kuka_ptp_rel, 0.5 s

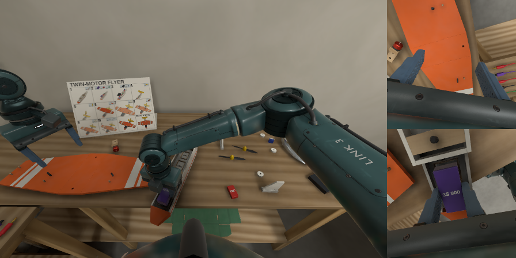R joints 95 -4 -108 95 93 -73 -64, 343 93 53, 2 -2 -100, -31 -95 1, 33. L joints 110 80 -99 108 97 -98 89, 392 403 195, 0 0 -100, -87 50 -1, 85. Torso joints 377. Base. Head 0 38. Camera 116 0 498, 79 0 -62, 0 -100 0

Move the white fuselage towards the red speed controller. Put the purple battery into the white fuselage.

R: PTP_REL {A1 -0.57, A2 -0.36, A3 -1.20, A4 -0.46, A5 -0.48, A6 1.12, A7 -0.02}
R: GRIP(43.4)
L: PTP_REL {A1 0.19, A2 -0.06, A3 0.14, A4 -0.09, A5 0.15, A6 -0.30, A7 0.00}
SET_torso({t1 -2.0})
